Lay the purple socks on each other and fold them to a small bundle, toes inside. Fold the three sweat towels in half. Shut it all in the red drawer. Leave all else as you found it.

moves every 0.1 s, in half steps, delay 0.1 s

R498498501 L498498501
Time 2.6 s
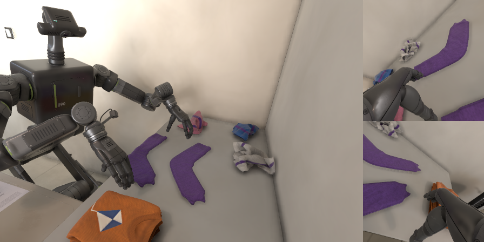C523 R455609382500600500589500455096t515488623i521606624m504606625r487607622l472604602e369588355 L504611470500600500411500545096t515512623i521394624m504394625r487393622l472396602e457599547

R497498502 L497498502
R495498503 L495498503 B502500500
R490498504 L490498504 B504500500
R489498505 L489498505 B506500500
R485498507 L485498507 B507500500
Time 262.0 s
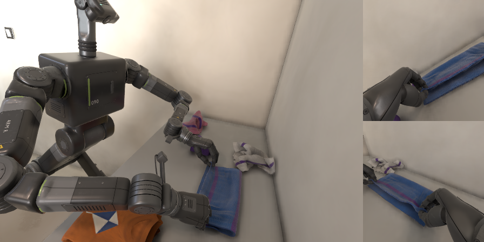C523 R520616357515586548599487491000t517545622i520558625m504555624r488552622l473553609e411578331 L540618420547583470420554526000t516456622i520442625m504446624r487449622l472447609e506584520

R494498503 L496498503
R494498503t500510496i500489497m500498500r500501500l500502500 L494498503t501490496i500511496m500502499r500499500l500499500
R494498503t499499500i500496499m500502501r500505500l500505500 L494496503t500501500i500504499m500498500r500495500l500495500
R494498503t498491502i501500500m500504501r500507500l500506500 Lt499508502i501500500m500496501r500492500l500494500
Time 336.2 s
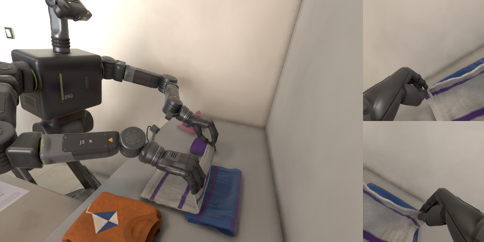C523 R518596365552586499583450475000t514538626i517552626m504551626r487547622l472549610e398565344 L536596425544586473417550525000t514454622i521441626m504449624r487449622l473448609e484562523

R464498512496502501500 L467498510502498500500
R465498512496502501500 L467496510504498499500
R465500510 L467498510
R465500510498500500500 L469500509502498500500
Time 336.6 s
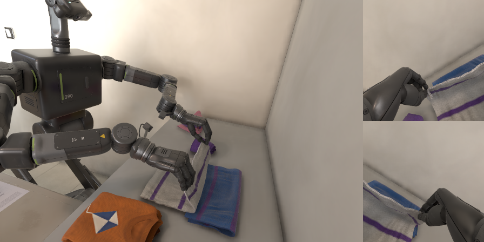C523 R511596367551586496583450475000t514538626i517552626m504551626r487547622l472549610e393566342 L529596426545586475417550525000t514454622i521442626m504449624r487449622l473448609e484563524

R467504510 L469502509
R467506510 L469504509
R469508509 L471508509
R469508509 L471510509e499502506
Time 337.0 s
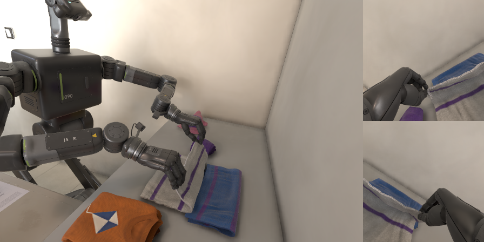C523 R504598368551586496583450475000t514538626i517552626m504551626r487547622l472549610e389568340 L524598428545586476417550524000t514454622i521442626m504449624r487449622l473448609e483564526

R469512511 L471512509
R471514509 L473512509
R473514509 L473514507
R473514509e485502494 L475514508
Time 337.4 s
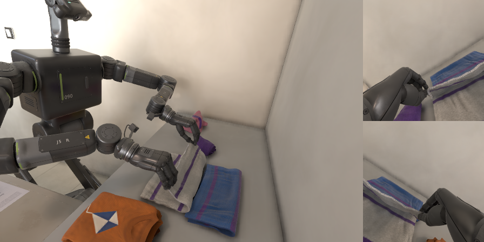C523 R499601370551586496583450475000t514538626i517552626m504551626r487547622l472549610e385570339 L518601430545586476417550524000t514454622i521442626m504449624r487449622l473448609e483566527

R475512508 L475514508
R477512508 L477512508
R477512508 L479512506
R479512506 L481512505
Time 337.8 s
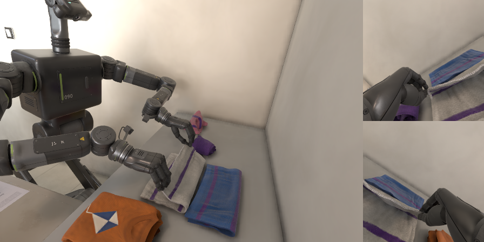C523 R494604371551586496583450475000t514538626i517552626m504551626r487547622l472549610e382571338 L514603431545586476417550524000t514454622i521442626m504449624r487449622l473448609e482568528

R481510505 L481512505
R481512507 L483512505
R481512507 L485512507
R483510507 L485512507
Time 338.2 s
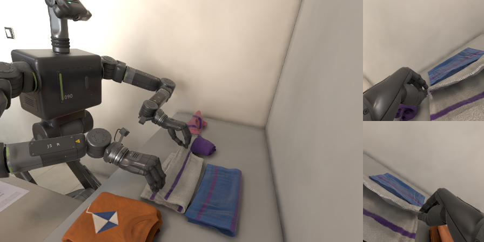C523 R491606373551586496583450475000t514538626i517552626m504551626r487547622l472549610e379573338 L511606432545586476417550525000t514454622i521442626m504449624r487449622l473448609e482570528

R485510505 L487510504
R487510504 L487510504e498502500
R488510504 L488510504
R488510504 L488508504
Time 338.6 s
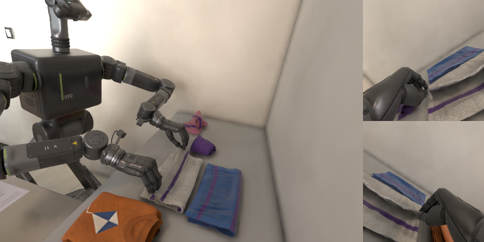C523 R488608373551586496583450475000t514538626i517552626m504551626r487547622l472549610e377574338 L508609433545586476417550525000t514454622i521442626m504449624r487449622l473448609e481571528

R488510504 L490508504
R490506504 L492506501
L494504501
hold
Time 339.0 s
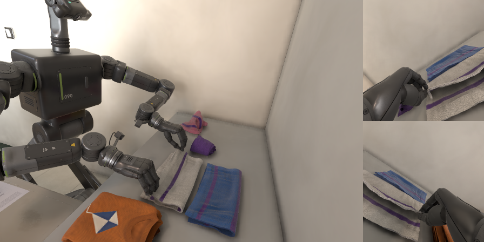C523 R487610374551586496583450475000t514538626i517552626m504551626r487547622l472549610e376575338 L507611433545586476417550525000t514454622i521442626m504449624r487449622l473448609e481572528

L498498502
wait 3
R496500501 L495498505
R494500503 L491500508
R490502504 L486502511
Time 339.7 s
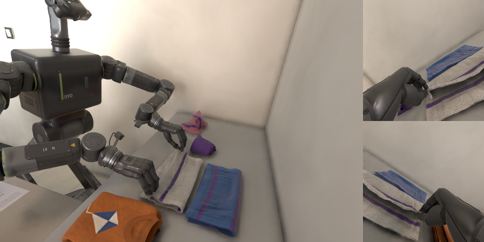C523 R486611374551586496583450475000t514538626i517552626m504551626r487547622l472549610e375575338 L507611433545586476417550525000t514454622i521442626m504449624r487449622l473448609e480572529

R490502504 L484502511
R490504504 L484502513
R490506504 L484504513
R490506504 L486506511
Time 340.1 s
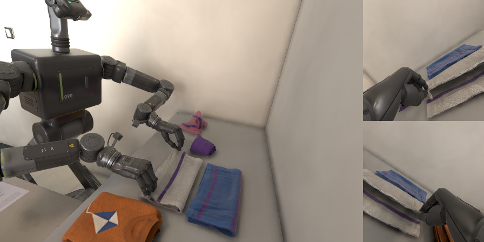C523 R485612374551586496583450475000t514538626i517552626m504551626r487547622l472549610e374576338 L504611436545586476417550524000t514454622i521441626m504449624r487449622l473448609e480573531

R490508504 L485506509
R490508504 L489506508e500498502
R490510502 L491506506
R492508501 L495506505
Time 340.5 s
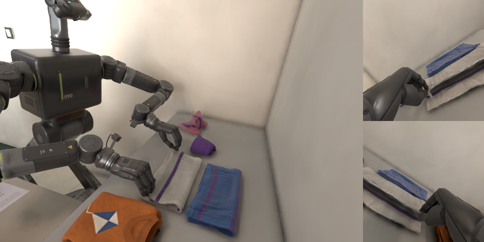C523 R483614375551586496583450475000t514538626i517552626m504551626r487547622l472549610e373577338 L501613437545586476417550525000t514454622i521441626m504449623r487449622l473448609e479574531

R494508501 L494506503
R494508503 L496506503
R494510503 L496506503
R496508503 L498504502
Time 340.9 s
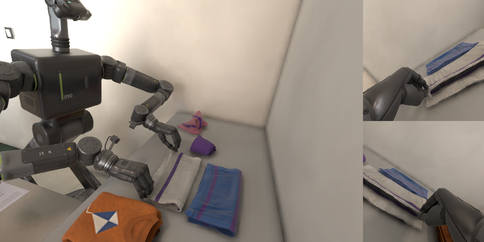C523 R482616375551586496583450475000t514538626i517552626m504551626r487547622l472549610e372579338 L501615437545586476417550525000t514452621i522441626m504449624r487449622l473448609e479575531

R496506501 L498504500
R498502500
hold
hold
